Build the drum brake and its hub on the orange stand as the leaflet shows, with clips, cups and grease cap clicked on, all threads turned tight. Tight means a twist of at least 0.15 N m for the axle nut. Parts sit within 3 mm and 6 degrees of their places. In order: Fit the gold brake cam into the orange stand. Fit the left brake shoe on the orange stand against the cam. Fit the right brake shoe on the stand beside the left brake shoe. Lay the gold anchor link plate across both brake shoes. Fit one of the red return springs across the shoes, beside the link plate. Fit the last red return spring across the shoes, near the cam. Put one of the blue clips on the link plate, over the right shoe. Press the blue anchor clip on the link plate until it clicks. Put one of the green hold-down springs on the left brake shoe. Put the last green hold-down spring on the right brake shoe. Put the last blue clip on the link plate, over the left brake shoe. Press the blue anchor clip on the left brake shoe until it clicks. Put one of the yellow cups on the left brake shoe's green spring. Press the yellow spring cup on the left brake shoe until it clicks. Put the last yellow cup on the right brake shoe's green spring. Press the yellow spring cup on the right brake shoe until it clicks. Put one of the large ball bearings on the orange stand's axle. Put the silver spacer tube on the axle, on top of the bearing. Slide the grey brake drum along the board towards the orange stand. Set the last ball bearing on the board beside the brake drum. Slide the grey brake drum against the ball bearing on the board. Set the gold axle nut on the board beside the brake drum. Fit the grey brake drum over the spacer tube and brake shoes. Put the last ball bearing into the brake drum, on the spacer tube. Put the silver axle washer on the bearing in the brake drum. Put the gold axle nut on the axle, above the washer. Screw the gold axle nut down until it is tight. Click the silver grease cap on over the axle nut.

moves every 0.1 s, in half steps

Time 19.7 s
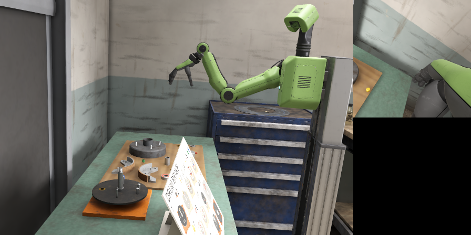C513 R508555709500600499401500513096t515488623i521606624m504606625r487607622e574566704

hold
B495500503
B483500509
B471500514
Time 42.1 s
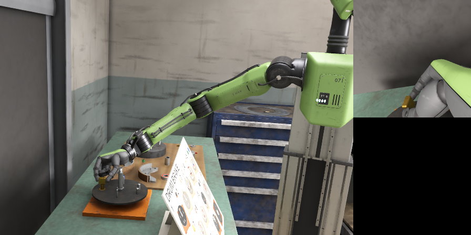C513 R444617515497550413400500503009t515530624i515564625m507545562r490543556e528561586

hold
R501500502
R499498503
hold
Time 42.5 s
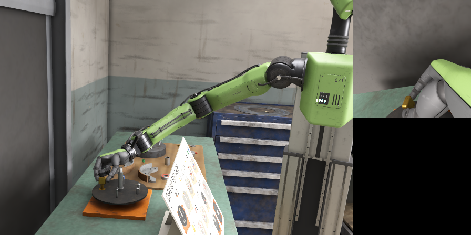C513 R444617516497550413400500503009t515530624i515564625m507545562r490543556e528561586

hold
R499500498
hold
R501500497
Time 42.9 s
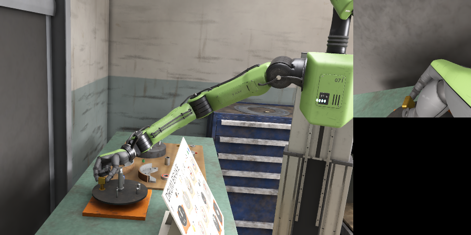C513 R444617516497550413400499504009t515530624i515564625m507545562r490543556e528561586

hold
hold
hold
R500500500503498501500
R502504499505500502500
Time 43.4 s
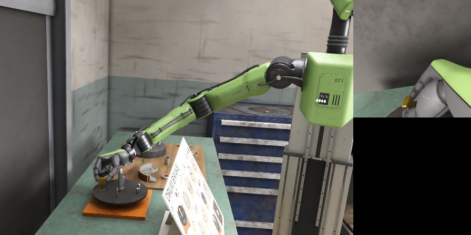C513 R444617516497550414400499503009t515530624i515564625m507545562r490543556e528561586

R503516501503500503500
R503526501498500505500
R503520501
hold
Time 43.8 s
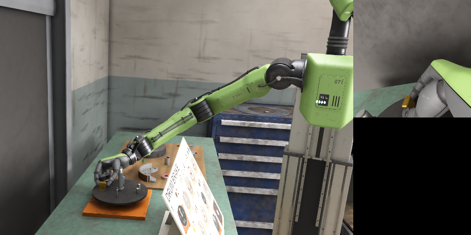C513 R444621516496550414400497503009t515530624i515564625m507545562r490543556e529565584

R500500500
hold
Rt500512497i502488497
Rt500504499i501496499
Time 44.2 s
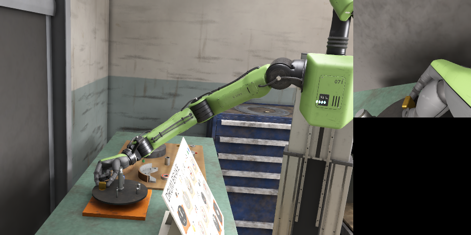C513 R444621516495550414400496503010t515530625i515564626m507545562r490543556e529566584

Rt500499500i500501500
Rt501498500i500502500
Rt501497500i500503500
Rt500496500i500503500
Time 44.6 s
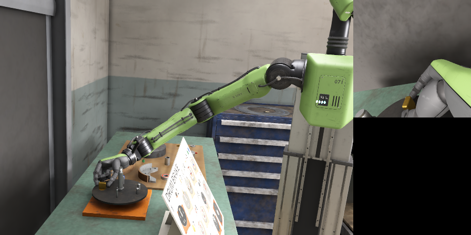C513 R444621516495550414400496503014t515527625i515567626m507545562r490543556e529566584

Rm500500501r500500501
Rm500499505r500498505
Rm500499506r500497506
Rm500500506r500498506
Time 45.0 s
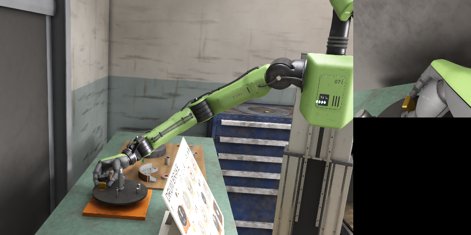C513 R444621516495550414400497503017t515525625i515569626m507544568r490540561e529566584

R500496500m500500503r500499505
R500476500501494502500m499500502
R498450501501486502500m499500502r500500502
R493424503499480503500
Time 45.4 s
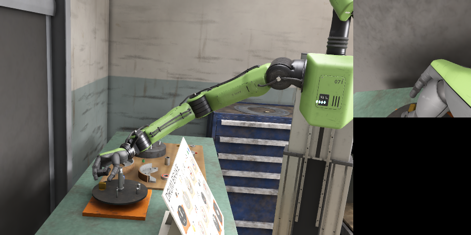C513 R444614516501551414400496496017t515525625i515569626m506544571r490540566e527561586

R486404501498476505500m500500502
R485392489499474509500m500500502
R490392474502474516500m500500502
R497416443505478530500m500500502
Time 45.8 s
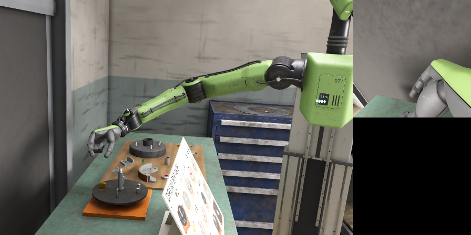C513 R441591512512552416404486477017t515525625i515570626m506544573r490540566e521546586

R507448415510488541500
R518486398514502546500
R528512397516514545500m500500501
R533522414516518535500
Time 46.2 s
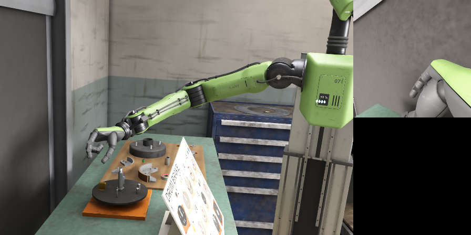C513 R445590491491562422412458477017t515525625i515570626m506544574r490540566e521550583

R531518436513514523500
R517510466508508510500
hold
R500502500
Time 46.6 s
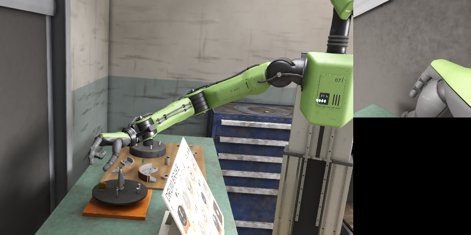C513 R447592485483565426414453479017t515525625i515570626m506544574r490540566e523558580

hold
R502500499
hold
B499500497
B498500489
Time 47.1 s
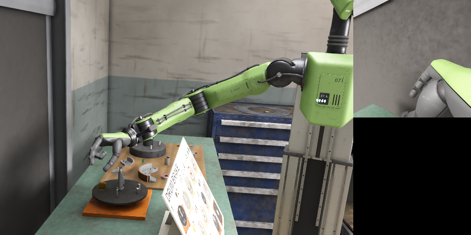C513 R448592486483565426414454479017t515525625i515570626m506544574r490540566e524558580

B495500477
R499498503 B492500464
R500498504 B490500453
R500498504 B488501444
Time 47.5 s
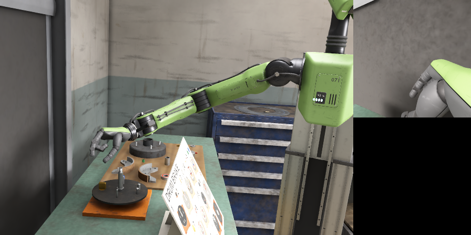C513 R443592508476565428412454488017t515525625i515570626m506544574r490540566e528558595

R499500503 B487501436
B485501430
R501498502 B484501426
B483501424
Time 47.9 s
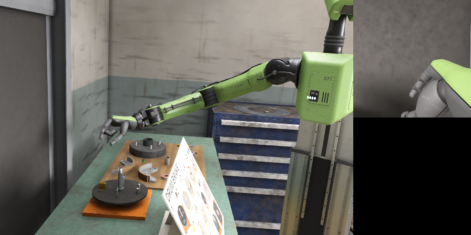C513 R440592557461565435412454506017t515525625i515570626m506544574r490540566e542557623

B484501423
B484501425
B484501428
B485501434
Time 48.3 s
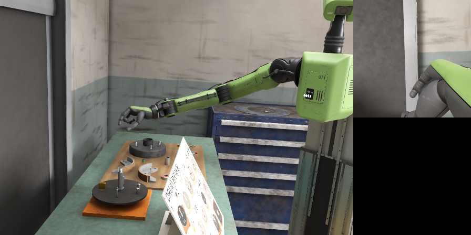C513 R448592603449565444415454524017t515525625i515570626m506544574r490540566e564557650

B488501441
R499500496 B490501450
B491501461
R499500496 B493500473
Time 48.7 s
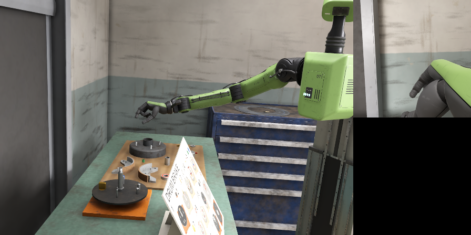C513 R463592642439565454421454539017t515525625i515570626m506544574r490540566e582558665

R500498496 B497500484
R498500494
hold
hold
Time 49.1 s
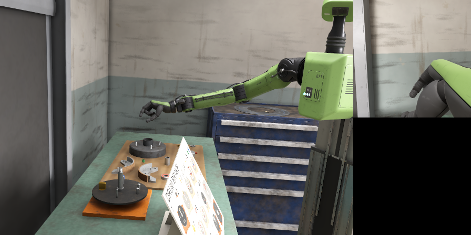C513 R465592647438565456422453542017t515525625i515570626m506544574r490540566e585558668

hold
hold
R500500500500500500500
R499500498t500494501i501508501m500500508
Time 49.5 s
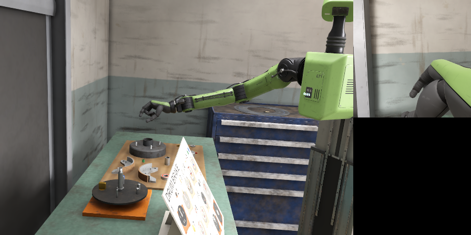C513 R465592647438565456422453542017t515525625i515570626m506544574r490540566e585558668

Rt500481502i502518502m499506527
Rt500470500i504527500m498531545
Rt500471497i504526497m499553539
Ri502517496m501548520
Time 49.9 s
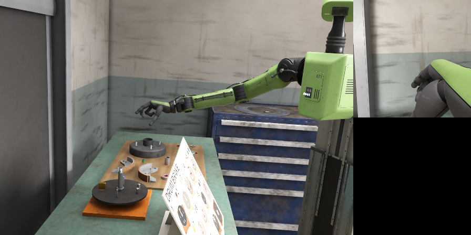C513 R465592647438565456422453542062t515500626i518593627m505561615r490540566e585558668

R500500500i505508498m501530504
Rm501515500
hold
Rt500499500
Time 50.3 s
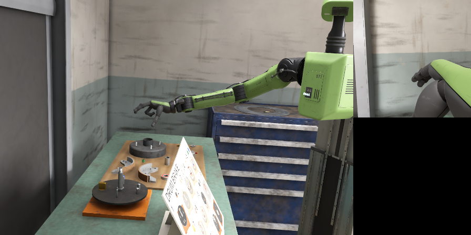C513 R465592647438565456422453541096t515489623i524606624m506604625r490540566e585558668

hold
hold
R480500504511516500500t500506501i500490501m500493500
R457500506522532500500t500513501i500485501m500488500
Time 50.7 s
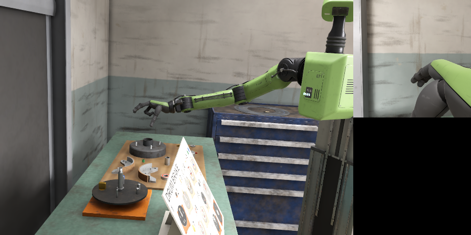C513 R463592648435567464425451545095t515490623i524599625m506602625r490540566e584560666

R448506488527538492500t500514501i500487500m500488500
R446512467528538478500i500489500m501488500
R454514432527528464500i500488500m501488500
R466510404525514454500t500504498i500488500m500488500
